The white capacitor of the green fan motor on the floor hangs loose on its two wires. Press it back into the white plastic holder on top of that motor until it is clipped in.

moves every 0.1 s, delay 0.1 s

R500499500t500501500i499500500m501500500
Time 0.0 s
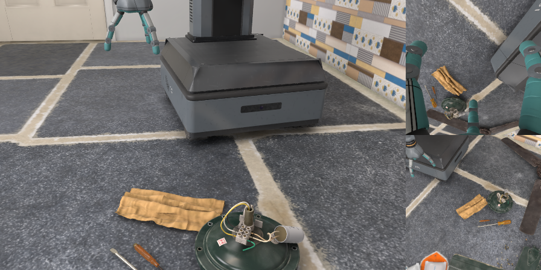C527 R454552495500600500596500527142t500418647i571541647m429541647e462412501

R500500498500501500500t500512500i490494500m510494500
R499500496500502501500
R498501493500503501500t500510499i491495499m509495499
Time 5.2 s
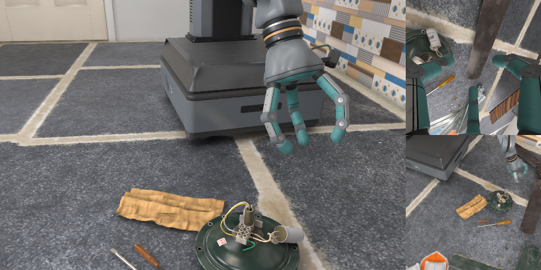C527 R540561368524587457489458410067t500459647i536521647m464521647e528454454

R500501500
R500506500e499508500
R500514500e499516500
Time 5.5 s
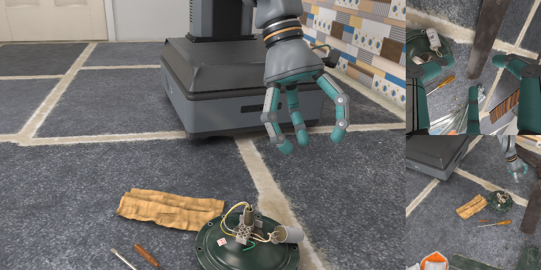C527 R540561368524587457489458410067t500459647i536521647m464521647e528454454

R500523500e499524501
R500530500e499531501
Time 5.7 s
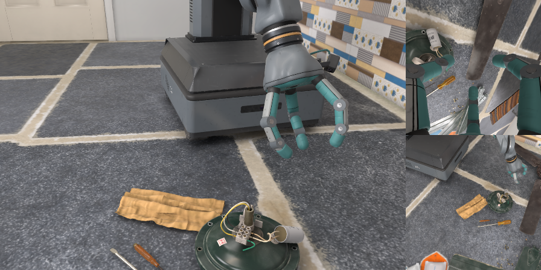C527 R540564368524587457489458410067t500459647i536521647m464521647e528456454

R500536500e500537500
R500535500e500536500
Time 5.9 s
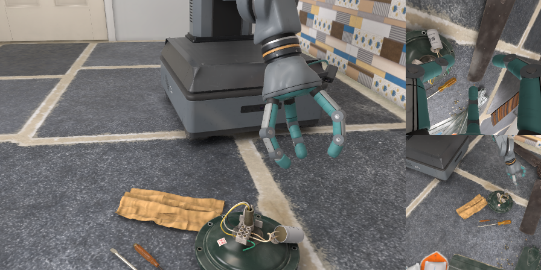C527 R540569368524587457489458410067t500459647i536521647m464521647e528460454

R500532500e500533500
R500529500e500530500
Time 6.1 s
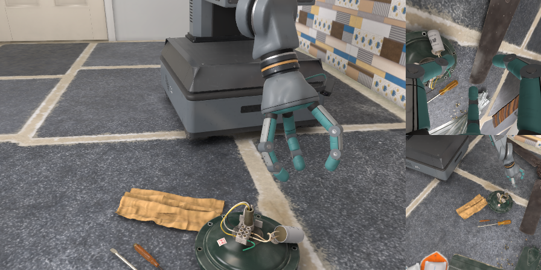C527 R540574368524587457489458410067t500459647i536521647m464521647e528466454

R500528500e500529500
R500528500e500529500
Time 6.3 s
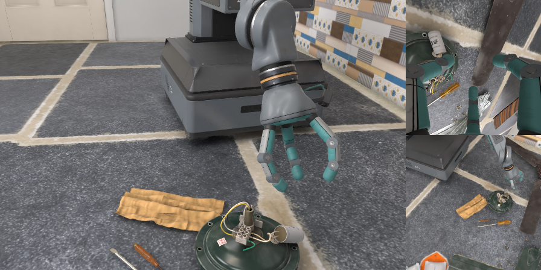C527 R540580368524587457489458410067t500459647i536521647m464521647e528473454

R500528500e500529500
R500528500e500528500
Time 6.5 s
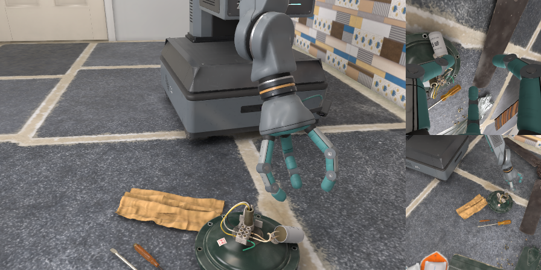C527 R540584368524587457489458410067t500459647i536521647m464521647e528476454

R500526501e499527500
R500521501e499522500
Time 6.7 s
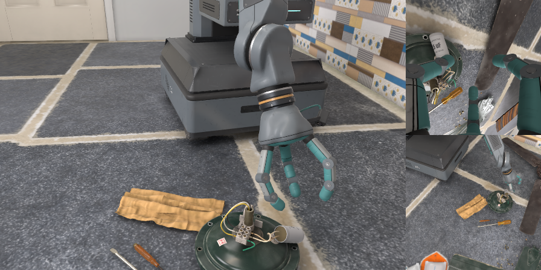C527 R540588368524587457489458410067t500459647i536521647m464521647e528480454

hold
R500505500
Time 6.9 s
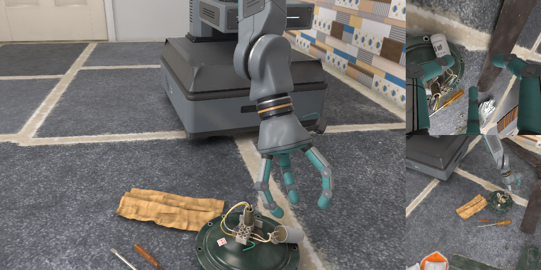C527 R540592369524587457489458410067t500459647i536521647m464521647e528485454

hold
hold
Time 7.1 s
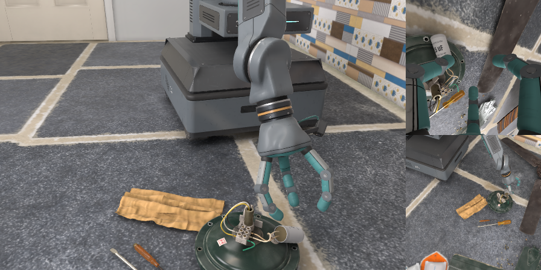C527 R540593368524587456489458410067t500459647i536521647m464521647e528485454

hold
R497505504501501499500
R494511508502502499500
